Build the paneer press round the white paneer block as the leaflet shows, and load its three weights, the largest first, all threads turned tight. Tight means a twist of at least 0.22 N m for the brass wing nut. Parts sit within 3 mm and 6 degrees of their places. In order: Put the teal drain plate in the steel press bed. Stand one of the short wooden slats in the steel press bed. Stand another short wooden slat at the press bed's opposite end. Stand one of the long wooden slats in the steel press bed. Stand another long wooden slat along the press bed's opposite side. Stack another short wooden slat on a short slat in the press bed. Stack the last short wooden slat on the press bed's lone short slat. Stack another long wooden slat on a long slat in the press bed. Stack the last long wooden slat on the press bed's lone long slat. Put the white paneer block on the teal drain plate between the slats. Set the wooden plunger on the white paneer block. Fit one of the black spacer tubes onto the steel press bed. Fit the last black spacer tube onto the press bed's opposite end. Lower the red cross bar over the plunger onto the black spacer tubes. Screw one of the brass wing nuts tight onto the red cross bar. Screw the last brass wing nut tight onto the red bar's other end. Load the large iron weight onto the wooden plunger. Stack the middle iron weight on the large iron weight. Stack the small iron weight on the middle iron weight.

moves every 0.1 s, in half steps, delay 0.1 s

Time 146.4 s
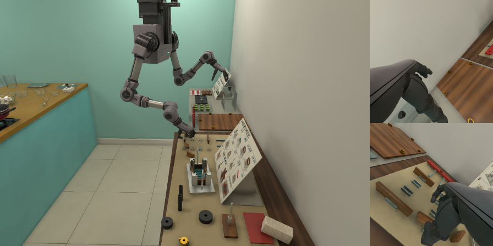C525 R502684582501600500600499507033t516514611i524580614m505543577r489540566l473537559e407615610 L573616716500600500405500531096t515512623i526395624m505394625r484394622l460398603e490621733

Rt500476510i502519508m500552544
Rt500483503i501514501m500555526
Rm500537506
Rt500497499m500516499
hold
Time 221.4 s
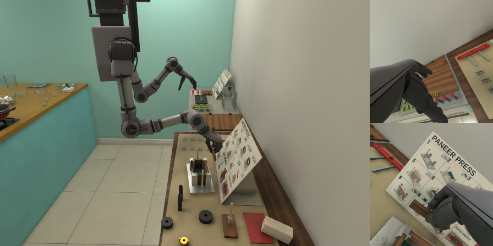C525 R536662509500600501599500510003t515536624i521555625m505555625r488543555l472540551e432622500 L504616650500600500402500479096t515512623i526395624m505394625r484394622l460398603e424621624

R447506476
R433508467
R422508463
R418508459
R422514463
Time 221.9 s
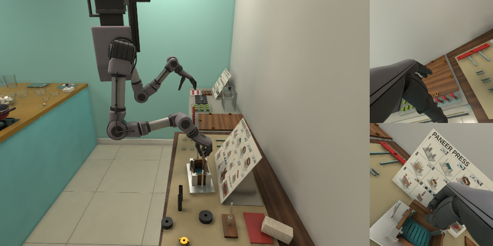C525 R518664500500600500600500510003t515536624i521555625m505555625r488543555l472540551e414619488 L504616650500600500402500479096t515512623i526395624m505394625r484394622l460398603e424621624

R436520470
R462526483
R485528492
R497518500
R500506500
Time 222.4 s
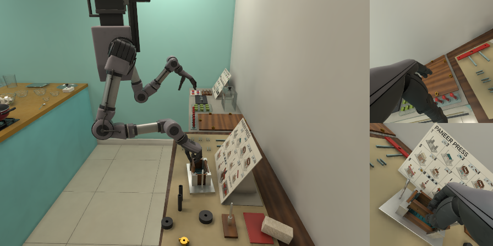C525 R509669496500600501599500510003t515536624i521555625m505555625r488543555l472540551e405616483 L504616650500600500402500479096t515512623i526395624m505394625r484394622l460398603e424621624

hold
hold
R501502501497500500500
R501502501494500500500
R499504501494500500500
R499504501494502500500
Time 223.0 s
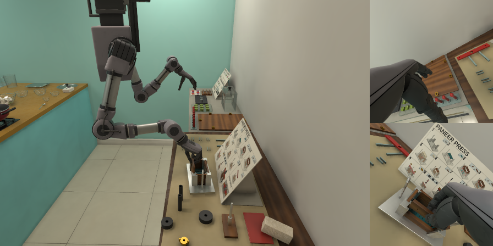C525 R509670496500600498599500510003t515536624i521555625m505555625r488543555l472540551e405616485 L504616650500600500402500479096t515512623i526395624m505394625r484394622l460398603e424621624

R500506500
R501506501
R503504500500498500500
R501504501
R500502503500498500500
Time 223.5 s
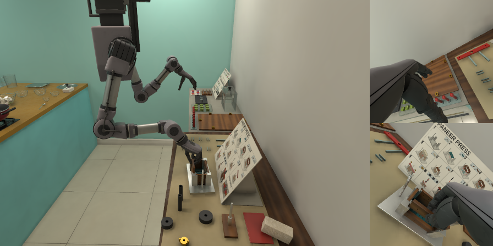C525 R510671496500600496600500510003t515536624i521555625m505555625r488543555l472540551e405617486 L504616650500600500402500479096t515512623i526395624m505394625r484394622l460398603e424621624

R500502503500498500500
hold
R500502500500502500500
hold
R499502501500502500500
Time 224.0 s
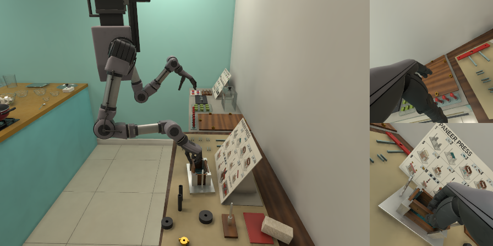C525 R510672496500600496599500510003t515536624i521555625m505554625r488543555l472540551e405617487 L504616650500600500402500479096t515512623i526395624m505394625r484394622l460398603e424621624

R497502500500502500500
hold
R500502500501502501500
R500504500
R501504499503500500500
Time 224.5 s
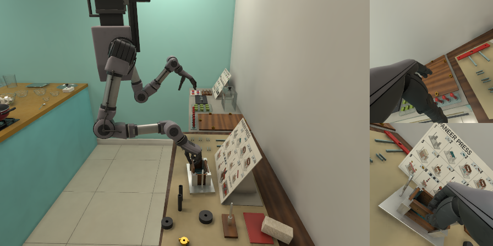C525 R509672496500600497600501509003t515536624i521555625m505555625r488543555l472540551e405617487 L504616650500600500402500479096t515512623i526395624m505394625r484394622l460398603e424621624

R500504497503498500500
R501504499
R500502500
hold
hold
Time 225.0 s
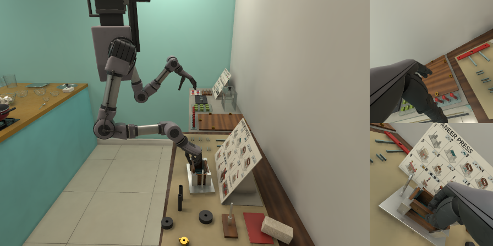C525 R509673496499600498600501509003t515536624i521555625m505555625r488543555l472540551e405617486 L504616650500600500402500479096t515512623i526395624m505394625r484394622l460398603e424621624

hold
hold
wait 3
R499514499501500499500
R499528499504500499500
R499532499
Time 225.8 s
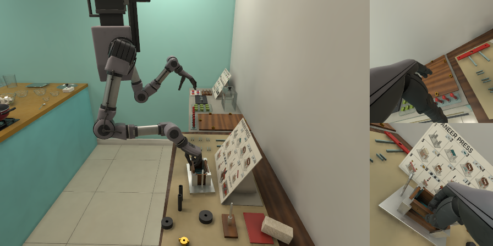C525 R509675496500600499600500509003t515536624i521555625m505555625r488543555l472540551e405617486 L504616650500600500402500479096t515512623i526395624m505394625r484394622l460398603e424621624

R500526500
R500516500
hold
Rt501520492i499487495m500489495
hold
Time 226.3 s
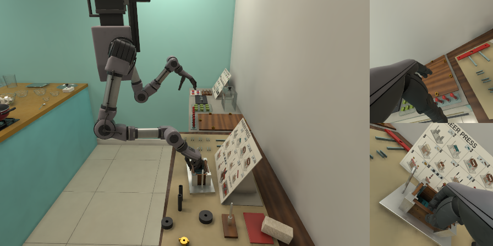C525 R509679496500600500600500509003t515536624i521555625m505555625r488543555l472540551e406617486 L504616650500600500402500479096t515512623i526395624m505394625r484394622l460398603e424620624

hold
Rt501515494i499490496m500492496
R500500500t500505499i500497499m500497499
R500498500t501500500i500501500m500501500
R500494500t500499500
R500482500i500501500m500501500
R500466500500498500500i500501500
R500448492501492501500t500498500i500503500m500503500
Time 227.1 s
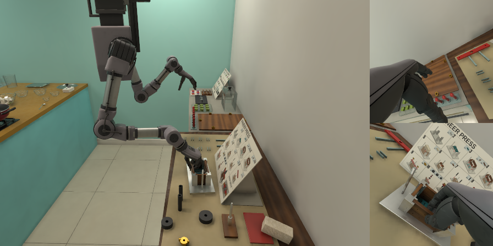C525 R509677496500600500600500509008t515534624i521557626m505556626r488543555l472540551e405616485 L504616650500600500402500479096t515512623i526395624m505394625r484394622l460398603e424621624

R504436480503484503500t500493500i501507500m500508500r500499503l500499502
R507432463506470503500t500490500i501510500m500511499r500498506l500499504
R509434454507458504500t500489500i501511500m500512499r500497507l500499504
R509442456508460506500t500489500i501511499m500511499r500499506l500499505
R507458469505472506500t500489500i501511500m500511500r500500504l500499504
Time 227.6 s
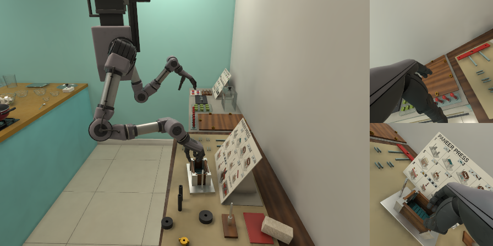C525 R510662490498600503596501529028t514525624i522567626m505568625r489540561l473539554e410607461 L504616650500600500402500479096t515512623i526395624m505394625r484394622l460398603e424621624

R503478486504484504500t500489500i501511500m500511500r500500503l500499504
Rt501489500i501511500m500511500r500500502
Rt501489500i501510500m500510500
Rt500493500
Rt500498500
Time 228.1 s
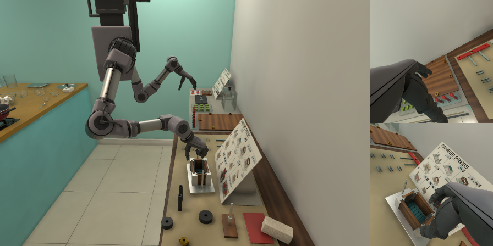C525 R511656486494600505591503542062t515508624i524585625m505585625r489540566l473537560e417595444 L504616650500600500402500479096t515512623i526395624m505394625r484394622l460398603e424621624

hold
B502496500
B505488500
B510478500
B514468500
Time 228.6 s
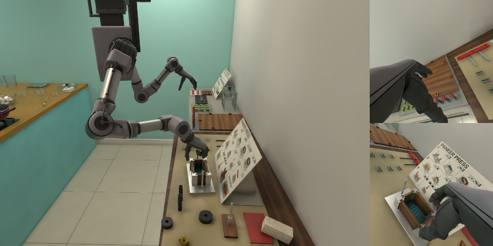C525 R512657485494600505591503542067t515505624i524588626m505588625r489540566l473537560e418595442 L505616649500600500402500479096t515512623i526395624m505394625r484394622l460398603e425621622

B518459501
B521452501
B524446500
B526441500
B528437500
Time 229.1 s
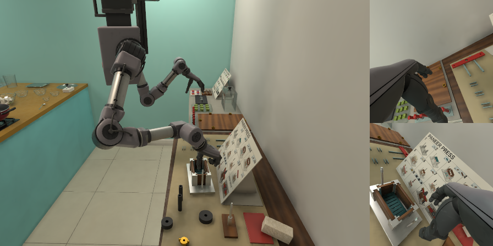C525 R526657465494600505591503542067t515505624i524588626m505588625r489540566l473537560e432595423 L519616630500600500402500479096t515512623i526395624m505394625r484394622l460398603e439621603

B529435501
B529435501
B528436501
B527439500
B524445500
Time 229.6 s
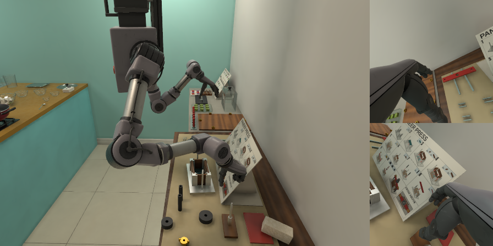C525 R550656432494600505590503543067t515505624i524588626m505588625r489540566l473537560e458595388 L543616597500600500402500479096t515512623i526395624m505394625r484394622l460398603e464621568

B522450500
B519457501
B516465500
B511474500
R497502503 B507483500
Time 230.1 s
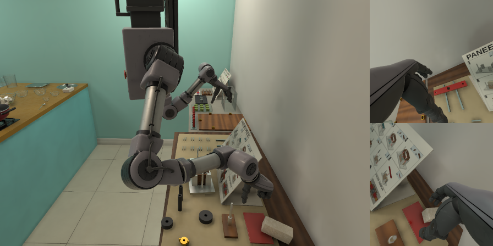C525 R564656413494600505590503543067t515505624i524588626m505588625r489540566l473537560e470595372 L556616578500600500402500479096t515512623i526395624m505394625r484394622l460398603e476621551

hold
hold
hold
hold
hold
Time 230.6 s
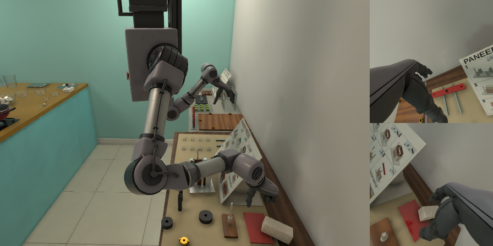C525 R566657410494600505590503543067t515505624i524588626m505588625r489540566l473537560e472595368 L559616575500600500402500479096t515512623i526395624m505394625r484394622l460398603e479621548

hold
R510510499501492501500
R524520497503480503500
R543532493503468506500
R555540492504458507500
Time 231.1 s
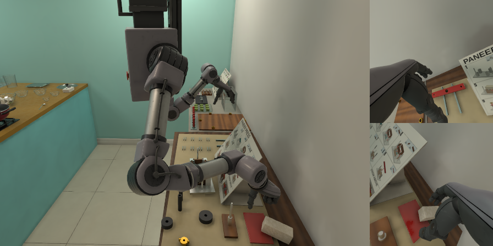C525 R568659410493600505587504548067t515505624i524588626m505588625r489540566l473537560e475596369 L559616575500600500402500479096t515512623i526395624m505394625r484394622l460398603e479621548

R564548492505452509500
R565550494505448512500
R565548497504448510500
R558540498503454509500
R543532496501466507500
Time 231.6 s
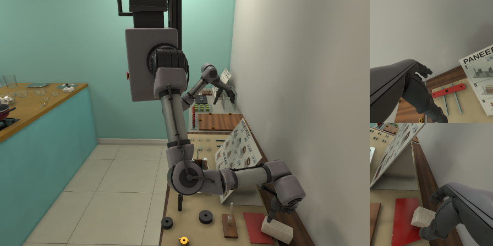C525 R584671408482598504559507580067t515505624i524588626m505588625r489540566l473537560e501607383 L559616575500600500402500479096t515512623i526395624m505394625r484394622l460398603e479621547

R528522498500476506500
R513512499499488501500
hold
hold
hold
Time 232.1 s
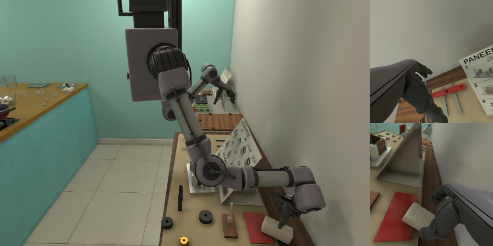C525 R590676408478598502542508590067t515505624i524588626m505588625r489540566l473537560e516608393 L559616575500600500402500479096t515512623i526395624m505394625r484394622l460398603e479621548

R500512500501496501500
R500526500503494503500
R501536501
R501538501501498501500
R500534500500498500500
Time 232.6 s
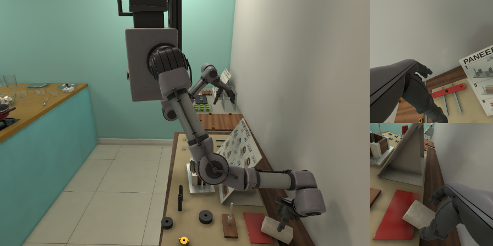C525 R590682408476597502540507591067t515505624i524588626m505588625r489540566l473537560e520608397 L559616575500600500402500479096t515512623i526395624m505394625r484394622l460398603e479621548

R501526499
R501516499
hold
hold
hold
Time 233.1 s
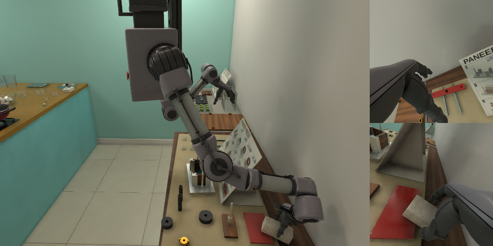C525 R590686408476597502539508592067t515505624i524588626m505588625r489540566l473537560e522608399 L559616575500600500402500479096t515512623i526395624m505394625r484394622l460398603e479621548

Rt500505500i500497500m500497500
Rt500508500i499493500m500493500
Rt500511500i499491500m500490500
Rt500511500i499490500m500489500
Rt500510500i499490500m500489500
Rt500501500i500499500m500500499
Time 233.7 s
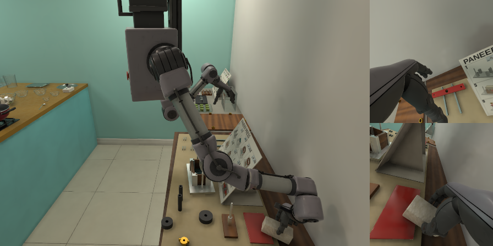C525 R590686408477597502539507592046t515516625i523577626m505576626r489540566l473537560e522608399 L559616575500600500402500479096t515512623i526395624m505394625r484394622l460398603e479621548

Rt500507499i500498499m500499499r500500497l500500498
Rt501513498i500496499m500497498
R499492501t501512498r500500497l500500497
R499474501t501514498i499491499m500492499r500500497
R500462500m500491499l500500498
R503458497r500500497l500500498
